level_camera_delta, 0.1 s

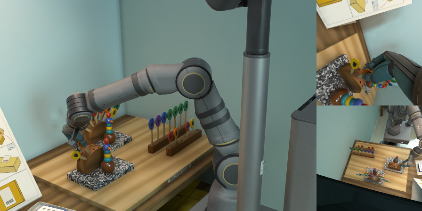R -248 573 1212, 32 86 40, -79 1 61, 3, tips 12 32 105, 18 48 104, 3 47 104. Base. Camera 717, -1 35 94, 100 2 0

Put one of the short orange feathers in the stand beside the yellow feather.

R500500500500500500497t500503499i500498499m500499500 B500500500
